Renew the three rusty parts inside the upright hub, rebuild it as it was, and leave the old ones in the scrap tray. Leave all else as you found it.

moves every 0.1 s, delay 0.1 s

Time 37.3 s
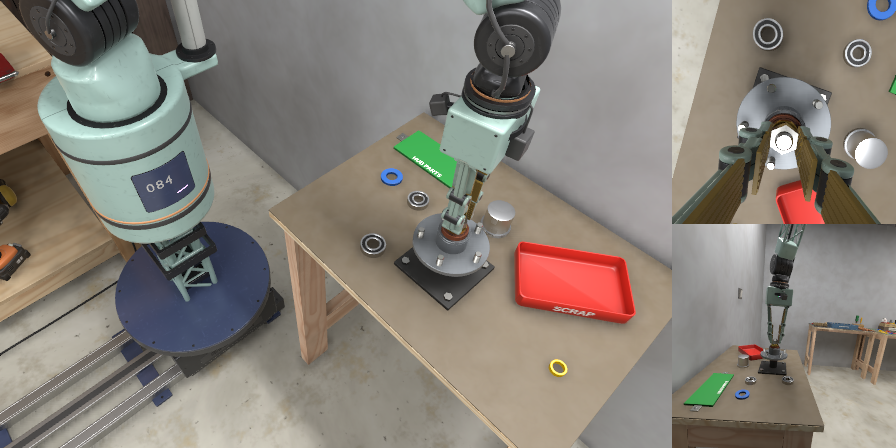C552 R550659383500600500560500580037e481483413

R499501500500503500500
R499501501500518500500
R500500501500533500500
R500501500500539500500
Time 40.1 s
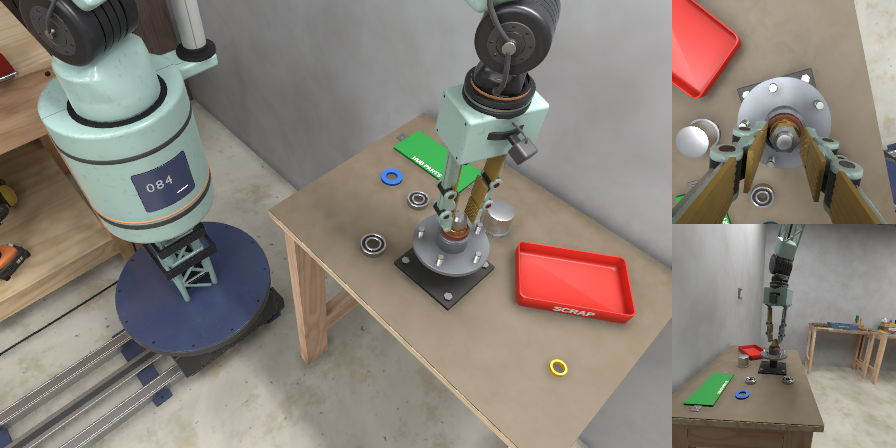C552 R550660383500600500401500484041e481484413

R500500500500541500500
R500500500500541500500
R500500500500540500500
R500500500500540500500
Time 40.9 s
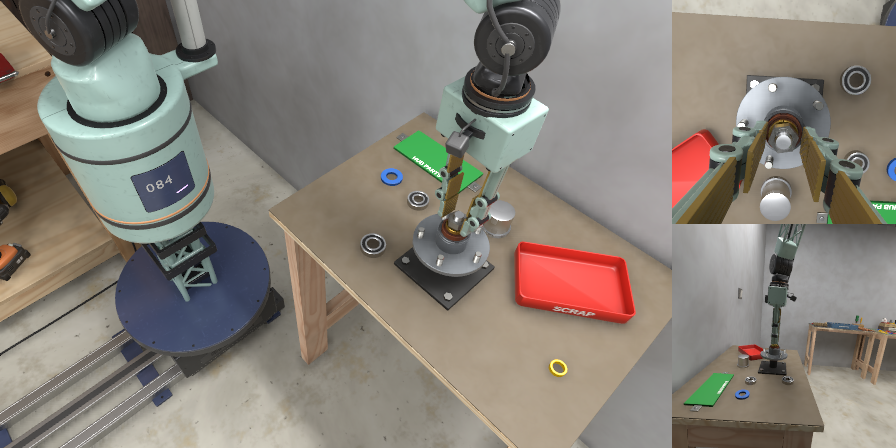C552 R550660383500600500452500588041e482484413

hold
hold
hold
hold
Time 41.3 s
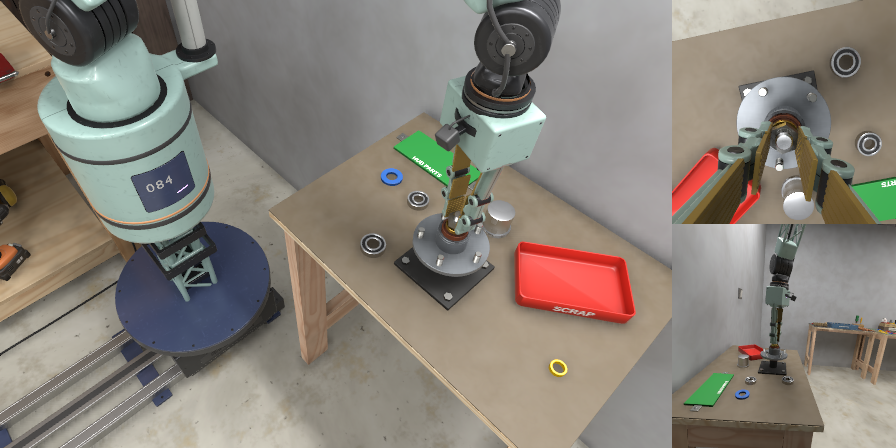C552 R550660383500600500462500593029e482484413

R500500500500495500500
R500500500500479500500
R500500500500465500500
R500500500500460500500
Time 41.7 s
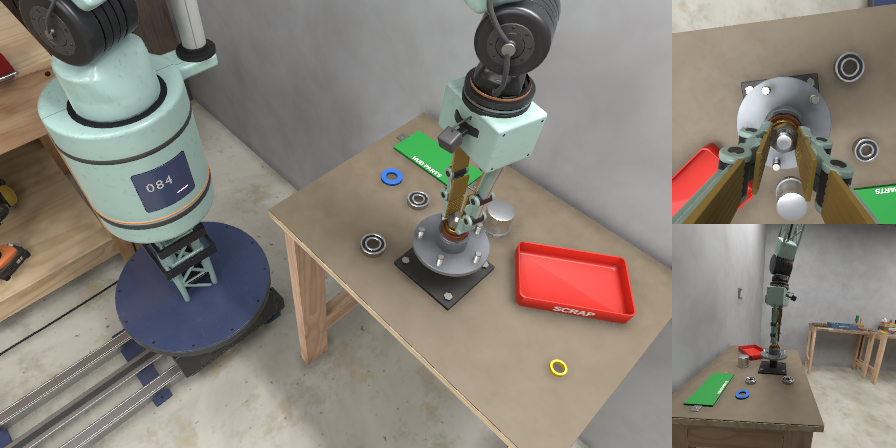C552 R550660383500600500443500582029e482484413

R500500500500460500500
R500500500500460500500
R500499500500460500500
R500499500500460500500
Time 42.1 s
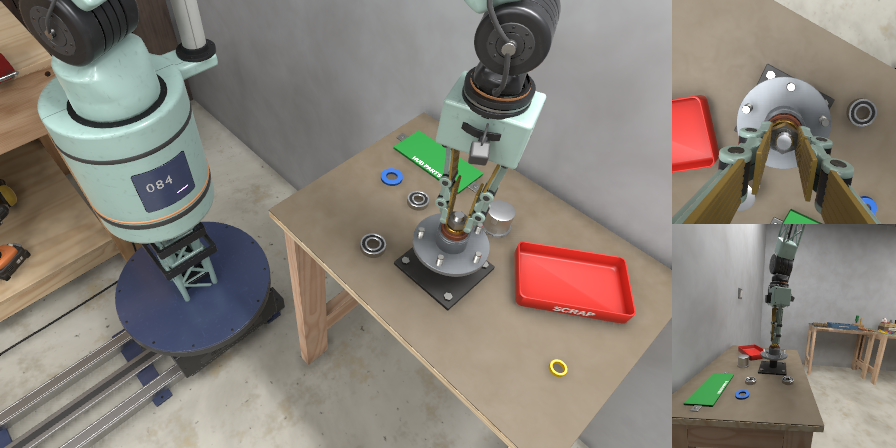C552 R550660383500600500406500534029e482484413

R500499500500459500500
R500499500500459500500
R500499500500460500500
R500499500500460500500
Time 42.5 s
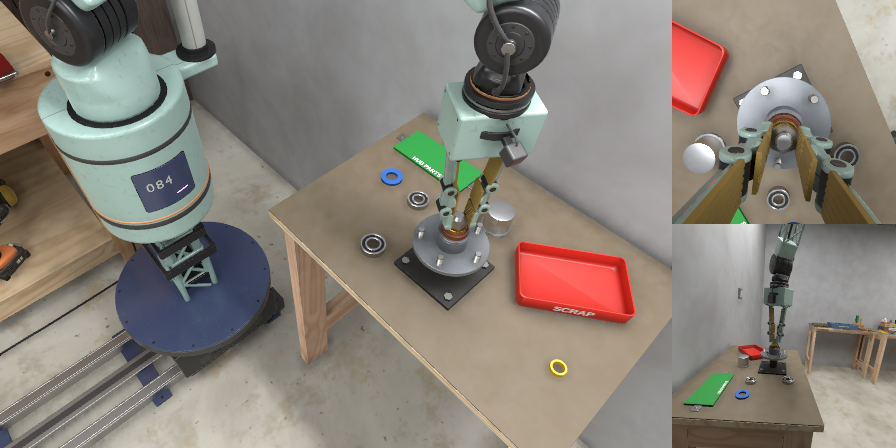C552 R550660383500600500404500473029e481484413

R500499500500460500500
R500499500500460500500
R500498500500460500500
R500498500500460500500
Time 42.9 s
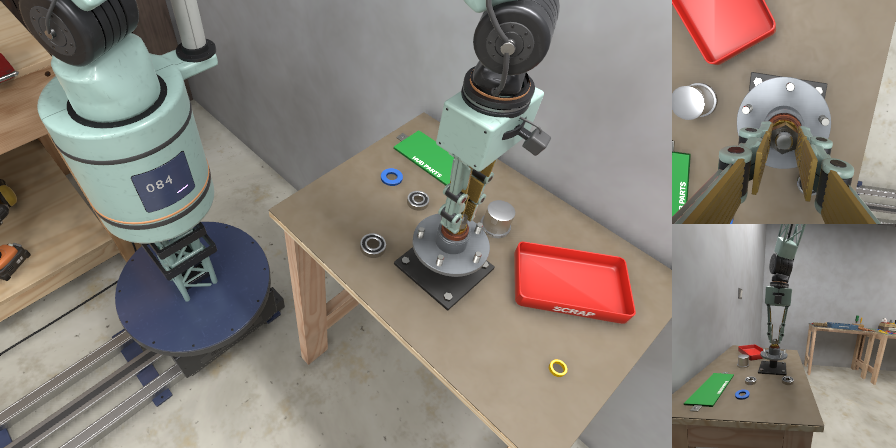C552 R550660383500600500437500422029e481484413

R500498500500460500500
R500498500500459500500
R500498500500459500500
R500498500500460500500
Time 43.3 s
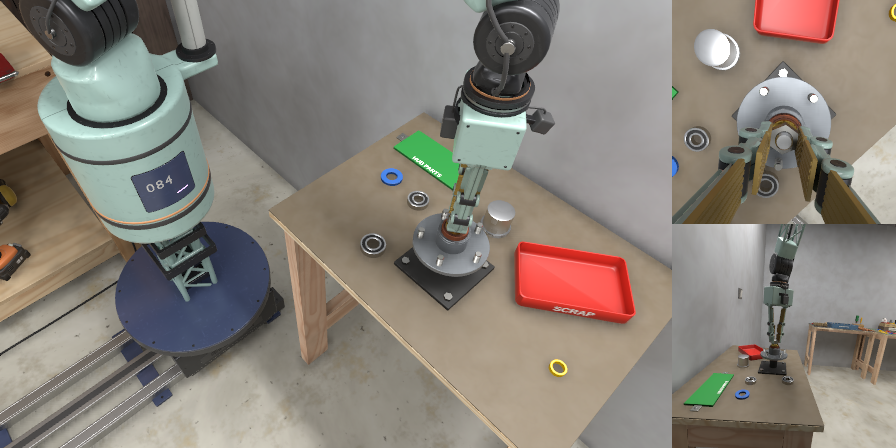C552 R550660383500600500495500400029e481484413

R500498500500460500500
R500498500500460500500
R500498500500460500500
R500497500500460500500
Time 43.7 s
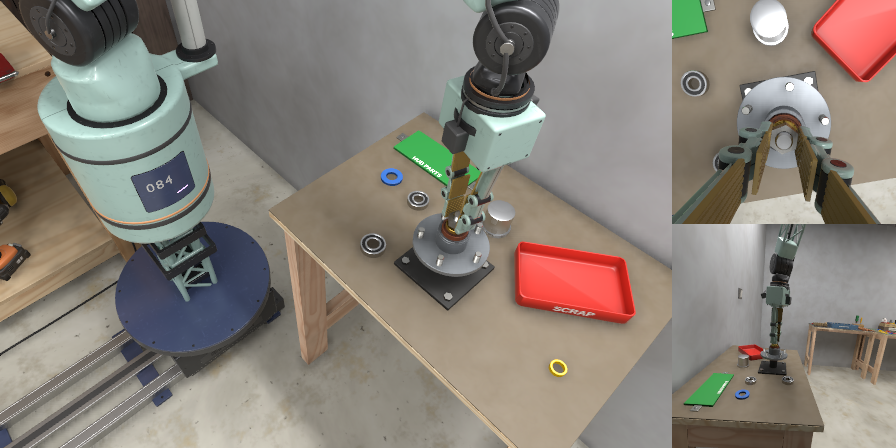C552 R550660383500600500553500415029e481483413

R500497500500459500500
R500497500500460500500
R500497500500460500500
R500497500500460500500
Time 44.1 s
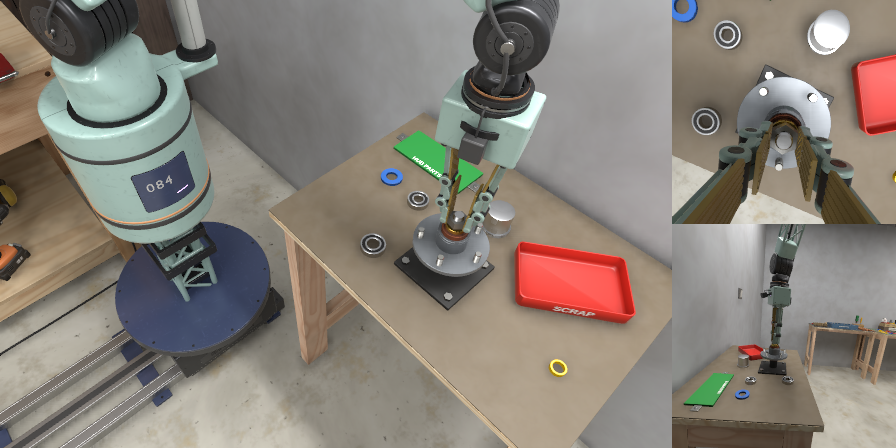C552 R550660383500600500592500462029e481483413

R500497501500460500500
R500497500500460500500
R500497500500459500500
R500497500500459500500
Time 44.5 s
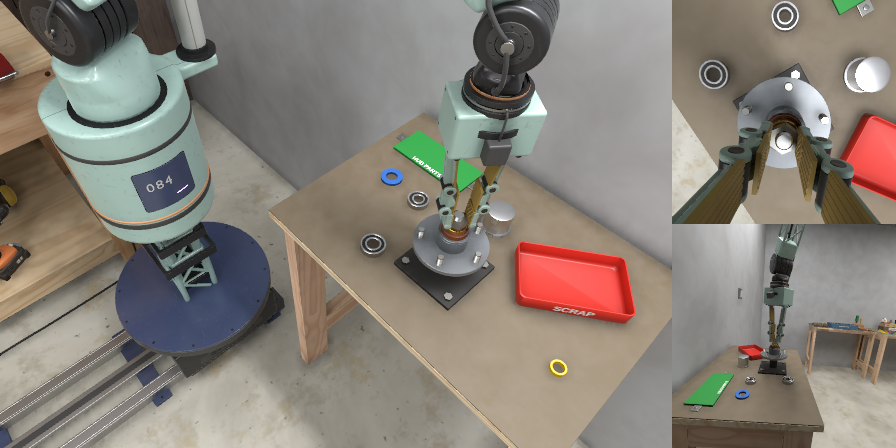C552 R550659383500600500597500523029e481483413

R500496501500460500500
R500496500500460500500
R500496500500468500500
R500496500500484500500
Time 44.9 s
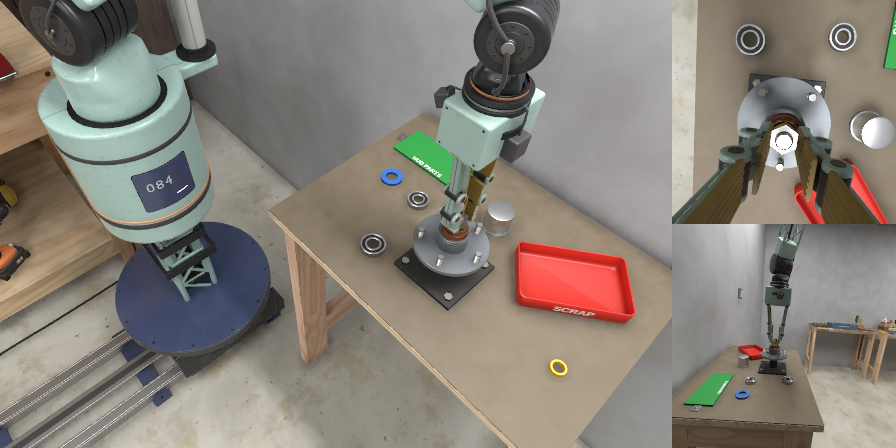C552 R550659383500600500567500574029e481483413

hold
hold
R500496500500500500512
hold
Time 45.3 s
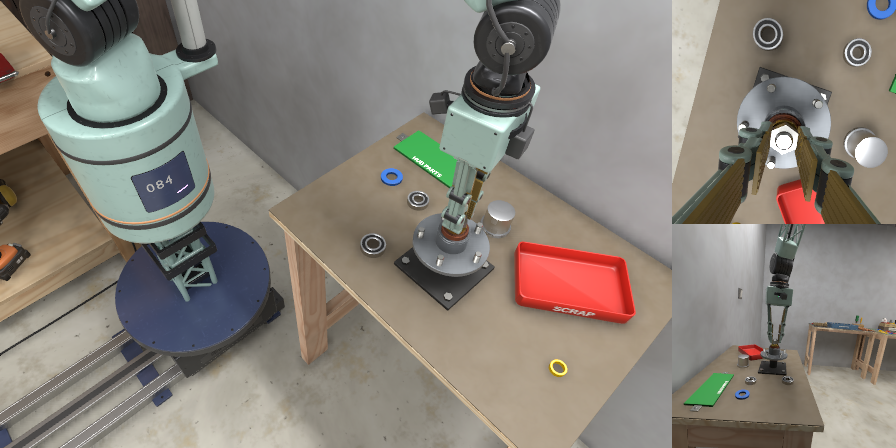C552 R550659383500600500561500579029e481483413

hold
hold
R499502501500502500500
R499501501500515500500
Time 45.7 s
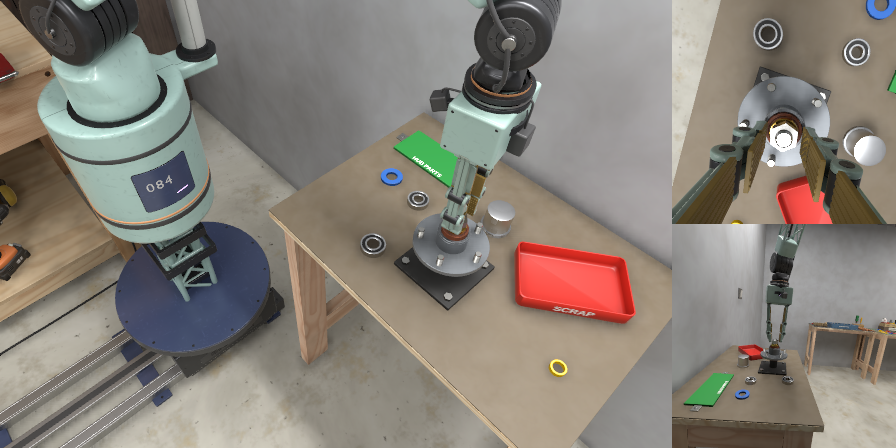C552 R550658383500600500562500579041e481483413

R500500500500531500500
R500501499500539500500
R500501500500541500500
R500500500500541500500
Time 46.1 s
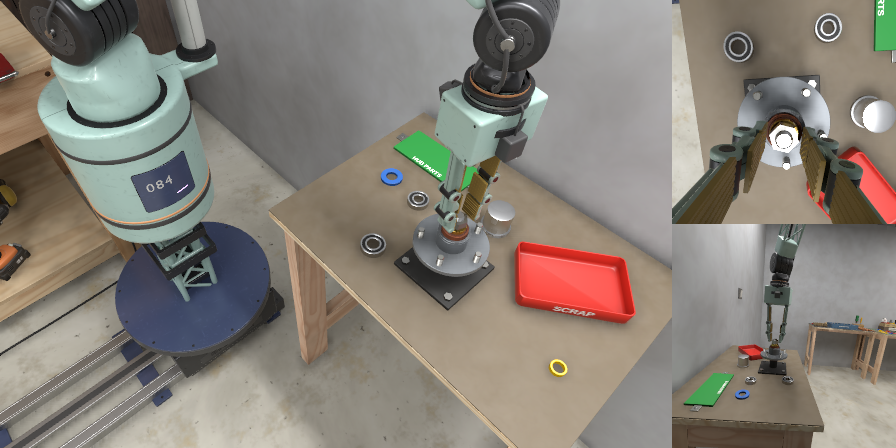C552 R550659383500600500593500536041e481483413

R500500500500540500500
R500500500500540500500
R500501500500540500500
R500501500500540500500
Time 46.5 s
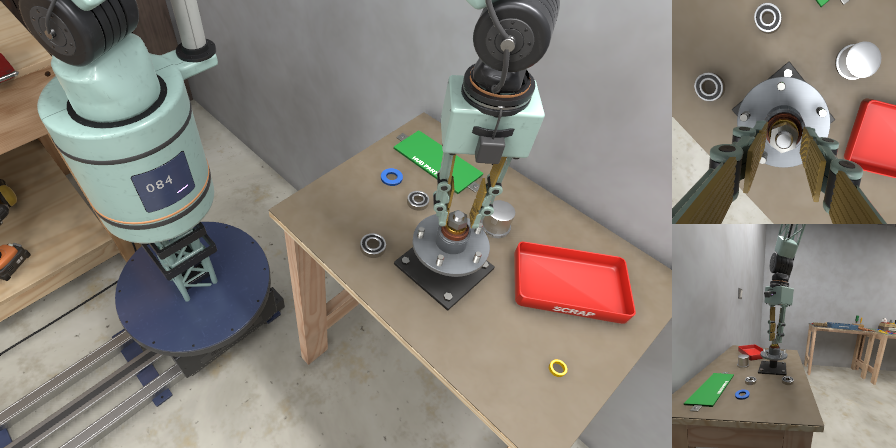C552 R550659383500600500597500475041e481483413

R500500500500540500500
R500500500500540500500
R500500500500541500500
R500500500500541500500
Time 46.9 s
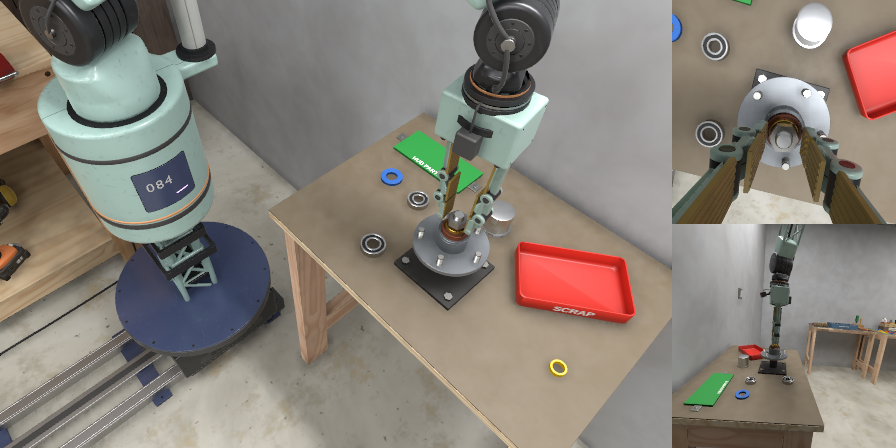C552 R550659383500600500564500423041e481483413

R500500500500540500500
R500500500500540500500
R500500500500540500500
R500500500500540500500
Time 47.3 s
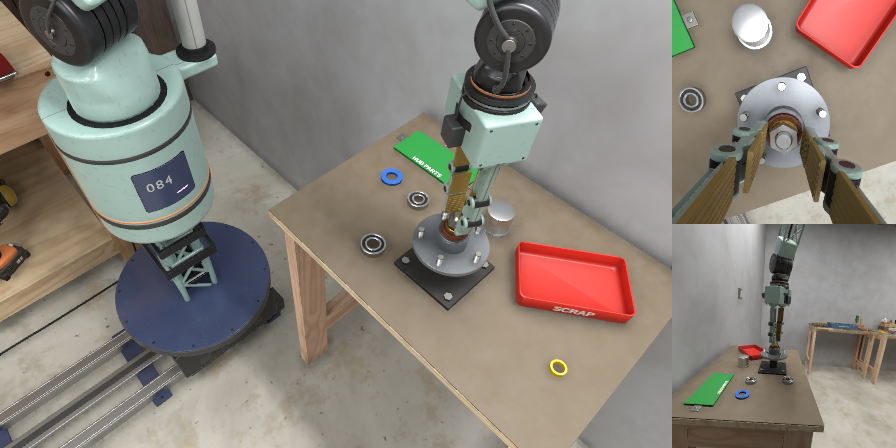C552 R550659383500600500508500400041e481483413

R500501500500540500500
R500501500500540500500
R500500500500540500500
R500500500500540500500
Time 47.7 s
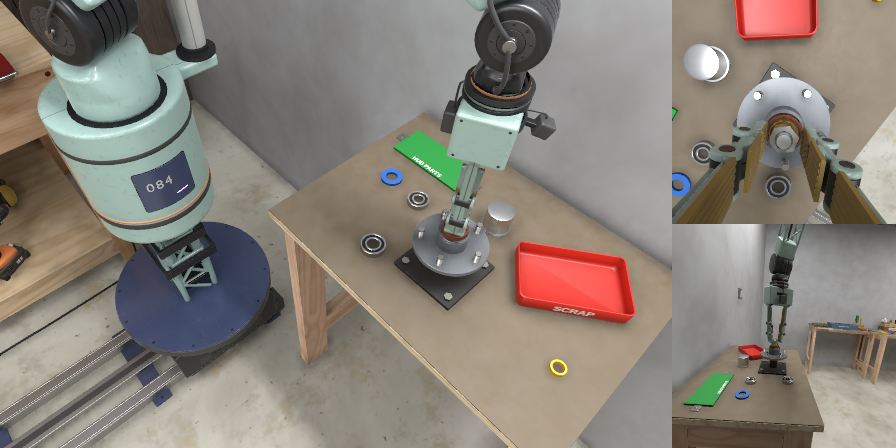C552 R550659383500600500448500414041e481483413

R500500500500540500500
R500500500500540500500
R500500500500540499500
R500500500500540499500
